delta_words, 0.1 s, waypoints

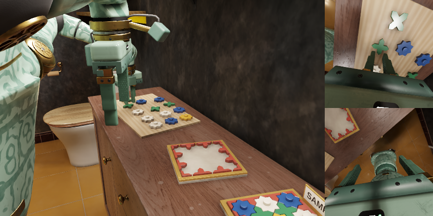R -86 169 457, 0 100 0, -4 0 -100, 110. L -148 366 1052, 1 100 0, 84 -1 55, 22. Base. Camera 1169, -1 36 93, 100 3 0

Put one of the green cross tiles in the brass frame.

R right 0 L down 8 near 2 tipaway 0 B500500500
